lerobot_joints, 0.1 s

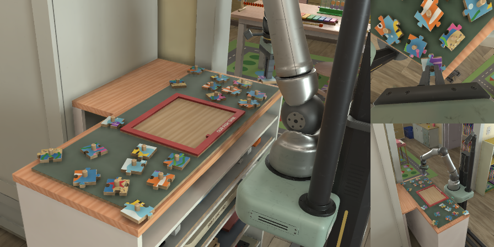R joints 2 19 -64 118 22 54 -118, 268 -343 74, 0 -1 -100, 66 -75 1, 11. Torso joints 373. Base. Camera -223 1082 643, 44 -77 -46, -86 -51 3
{"j1.pos": 1.8, "j2.pos": 19.5, "j3.pos": -63.7, "j4.pos": 118.2, "j5.pos": 21.6, "j6.pos": 54.3, "j7.pos": -118.5, "grip.pos": 10, "t1.pos": 373.4, "forward.pos": 0.0, "left.pos": 0.0, "turn_left.pos": 0.0}

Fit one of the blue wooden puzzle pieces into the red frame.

{"j1.pos": -12.3, "j2.pos": 15.5, "j3.pos": -70.4, "j4.pos": 121.9, "j5.pos": 18.1, "j6.pos": 54.1, "j7.pos": -97.4, "grip.pos": 0, "t1.pos": 373.4, "forward.pos": 0.0, "left.pos": -0.1, "turn_left.pos": 0.0}
